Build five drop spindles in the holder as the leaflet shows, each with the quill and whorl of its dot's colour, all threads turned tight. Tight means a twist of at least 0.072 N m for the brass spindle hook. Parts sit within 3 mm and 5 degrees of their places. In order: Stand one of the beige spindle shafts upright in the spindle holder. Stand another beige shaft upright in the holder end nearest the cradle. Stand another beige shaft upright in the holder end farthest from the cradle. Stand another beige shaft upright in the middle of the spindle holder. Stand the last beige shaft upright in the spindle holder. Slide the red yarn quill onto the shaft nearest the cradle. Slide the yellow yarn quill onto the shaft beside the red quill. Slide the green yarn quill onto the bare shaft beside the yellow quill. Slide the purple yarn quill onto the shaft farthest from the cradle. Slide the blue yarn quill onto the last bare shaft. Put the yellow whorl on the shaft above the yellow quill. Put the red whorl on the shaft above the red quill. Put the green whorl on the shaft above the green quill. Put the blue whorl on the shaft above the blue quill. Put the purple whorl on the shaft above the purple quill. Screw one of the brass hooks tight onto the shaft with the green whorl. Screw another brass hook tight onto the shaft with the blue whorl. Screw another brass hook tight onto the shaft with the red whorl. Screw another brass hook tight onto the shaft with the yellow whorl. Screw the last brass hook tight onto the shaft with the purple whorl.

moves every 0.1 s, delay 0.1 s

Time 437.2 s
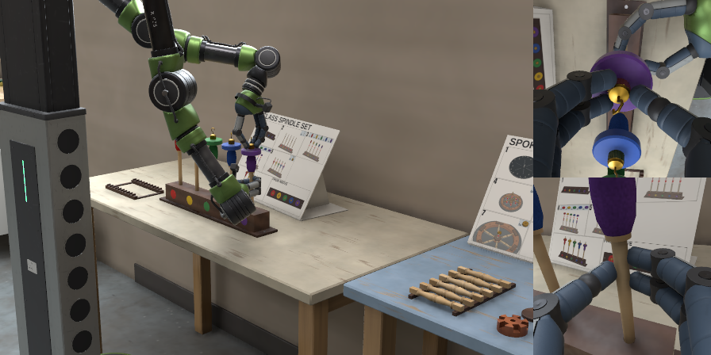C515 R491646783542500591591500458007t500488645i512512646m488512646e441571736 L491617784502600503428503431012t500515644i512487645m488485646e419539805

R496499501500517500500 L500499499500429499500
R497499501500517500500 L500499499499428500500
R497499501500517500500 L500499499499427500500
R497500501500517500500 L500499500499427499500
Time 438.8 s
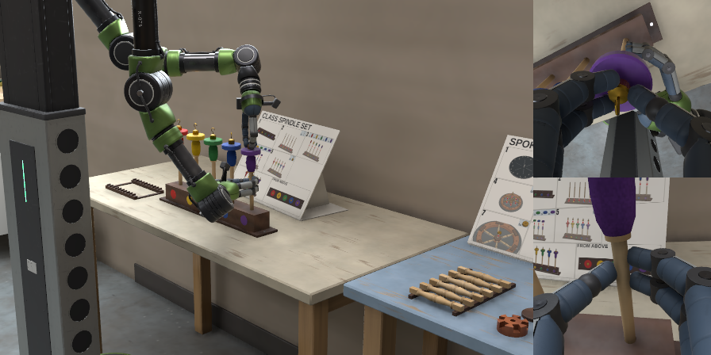C515 R490646784560500580580500440007t500488645i512512646m488512646e428572739 L491617785499600504508504400007t500513644i512489645m488488646e404553808

R501499498500483500500 L497499500499570500500
R501499499500485500500 L497498500499563501500t500493497i500506498m500506498
R500499499500489500500 L496498500500546501500t500497499i500502499m500502499
R499499500500493500500 L497498500500527501500t500501500i500499500m500499500
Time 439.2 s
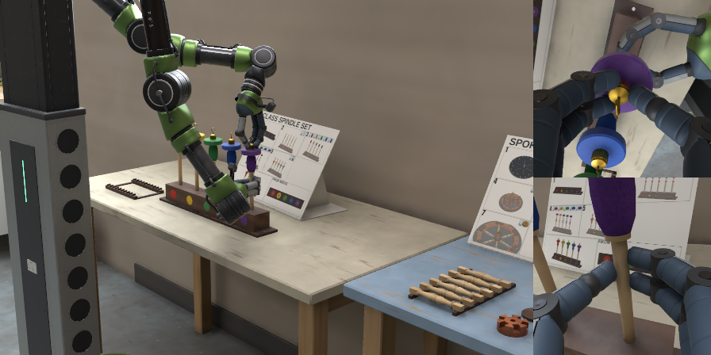C515 R491646783543500590590500457007t500488645i512512646m488512646e441571736 L491617785503600503432504427007t500513644i512489645m488488646e418541805

L497499500500512500500t500502500i500498500m500498500
Lt500502500
L497499500500501500500
R499499500
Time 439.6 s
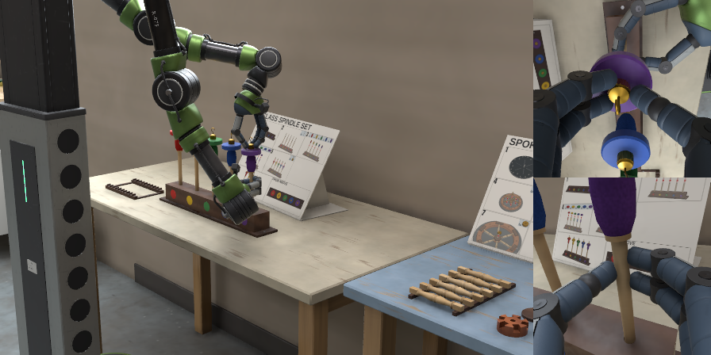C515 R491646783538500593593500462007t500488645i512512646m488512646e445570735 L491617784503600502416503446012t500515644i512487646m488486646e421536803

hold
R499499500500501500500 L499499500500497500500t500499500
R498499500500505500500 L499499500500480500500
R498499501500509500500 L500499500500461500500
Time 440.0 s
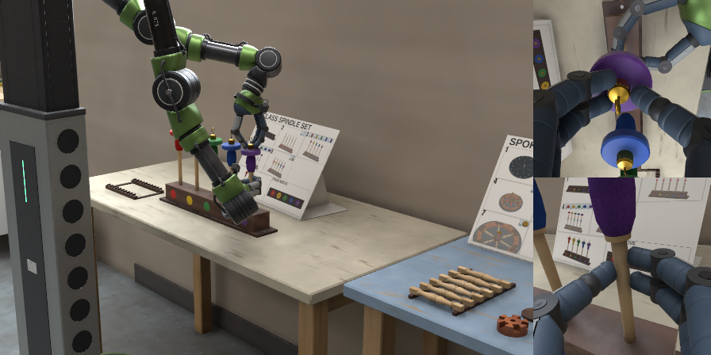C515 R491646783538500593593500462007t500488645i512512646m488512646e445570735 L491617784502600502416503446012t500516644i512487646m488485646e422536803

R497499501500513500500 L499499500500443499500
R496499501500516500500 L499499500500433499500
R496499501500517500500 L499499499500429499500
R496499501500518499500t500513494 L500499499499427500500
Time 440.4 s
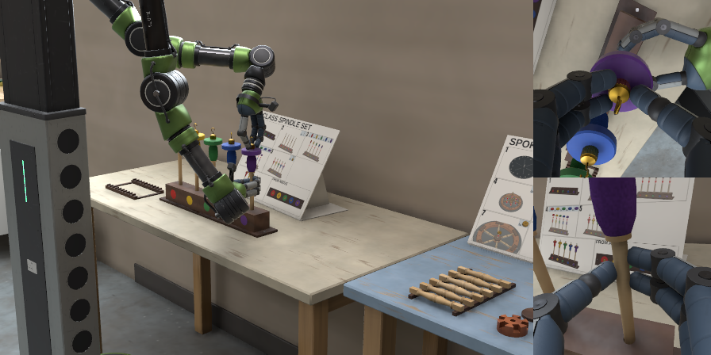C515 R491646784549500587587500451007t500488645i512512646m488512646e435572737 L491617785501600504459504409012t500515644i512487646m488485646e413546807

R497499501500517499500 L500499499499427500500
R497500501500517500500 L501499500499427499500t500499500
R498500501500516500500 L500499500500431499500
R497499501500515500500 L500499500500437499500t500503502i500498501m500502501
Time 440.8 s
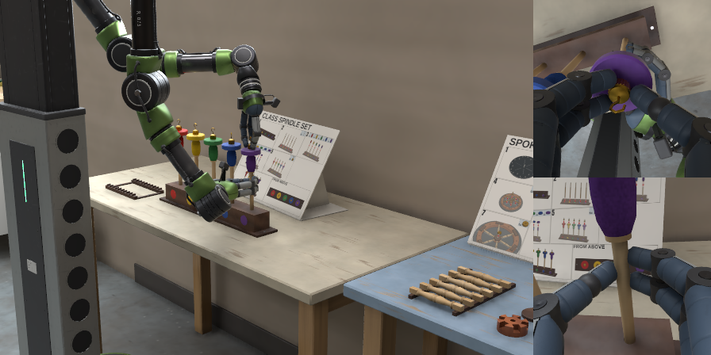C515 R490646784566500575575500434006t500488645i512512646m488512646e424572740 L492617785497600503544504410012t500515644i512487646m488485646e399556808

R497499501500511500500 L500499500500455499500t500499500i500501500m500502500
R498499500 L500499500t500493497i500506498m500506498
R500500499500498500500 L499499500500508499500t500488496i500509497m500508497
R500500499500492500500 L498500500501534499500t500490496i500509497m500508497
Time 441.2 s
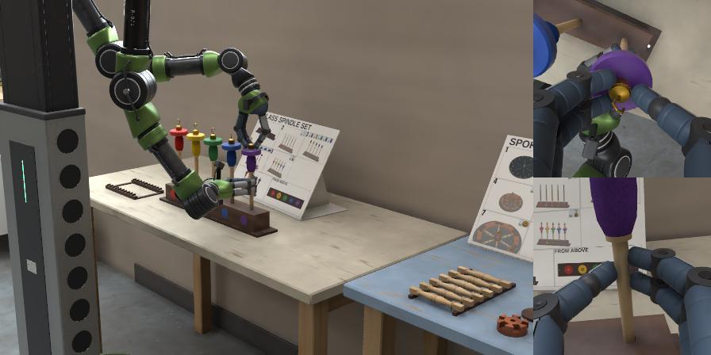C515 R490646784576500565565500424006t500488645i512512646m488512646e417571740 L492617785496600501587503450010t500515644i512487646m488487646e393560806

R501500499500487500500 L498499500500555500500m500508497
R501499499500485500500 L497499499500566500500t500491496i500508497m500508497
R501499498500483500500 L497499499499572500500t500490496i500509497m500509497
R501499498500483500500 L497499499499573500500
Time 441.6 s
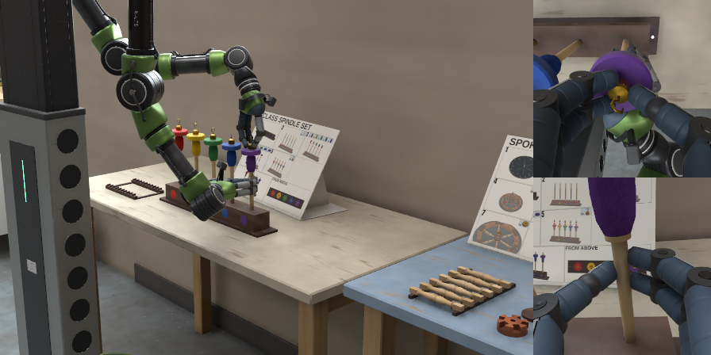C515 R490646784568500573573500432006t500488645i512512646m488512646e423571740 L492617785498600503550504414007t500513644i512489646m488488646e398557807

R501499497500482500500 L497499499499573500500
R501499498500482500500 L497499500499572500500
R501499498500483500500 L497499500499569500500
R501499499500485500500 L496498500500563501500t500492497i500506498m500506498
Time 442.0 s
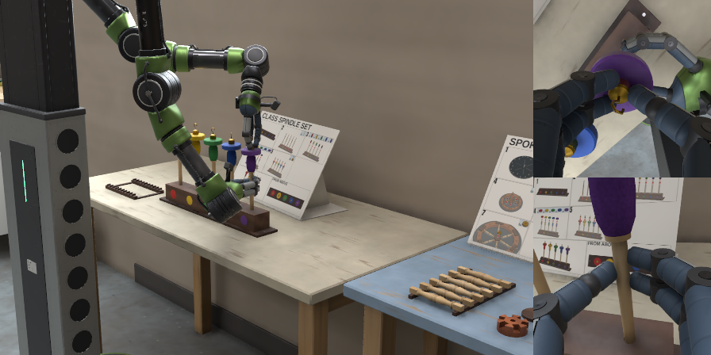C515 R491646784551500586586500449007t500488645i512512646m488512646e434572737 L491617785501600504466504406007t500513644i512489646m488489646e411547807

R500499499500489500500 L496498500500546501500t500497499i500502499m500502499
Lt500501500i500499500m500499500
R498499500500501500500 L498499500500493500500t500502500i500498500m500498500
R498499501500508500500 L499499500500465500500t500502500m500498500
